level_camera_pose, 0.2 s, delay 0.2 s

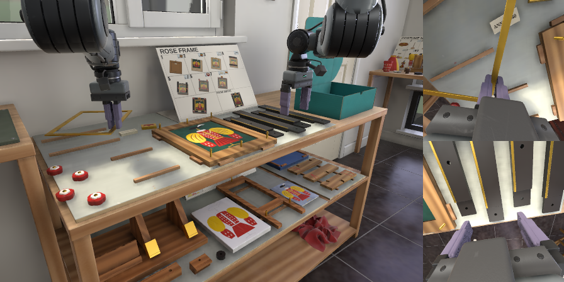R 273 234 892, 0 100 0, 79 0 62, 94. L -283 245 771, 0 100 1, 100 0 2, 11. Base. Camera 326, 0 36 93, 100 1 0
R568558473500600500579500562094 L429561443500600501600500502011 B500500500

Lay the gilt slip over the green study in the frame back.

L452561437500600501597500524000
